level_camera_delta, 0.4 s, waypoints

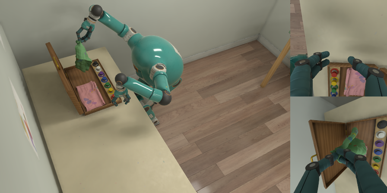R -347 1184 1418, -50 83 -25, 75 55 36, 0, tips 0 -9 145, 12 3 147, -12 6 146. L -53 1397 1056, 1 100 0, -89 1 -46, 45, tips 0 32 145, 12 -31 146, -12 -31 147. Base. Camera 1554, 6 78 62, 100 -8 0

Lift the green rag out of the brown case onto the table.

R501491499501495503500t500504498i500496498m500498499 L500500500500500500501t500500500i500499500m500500500 B500500500
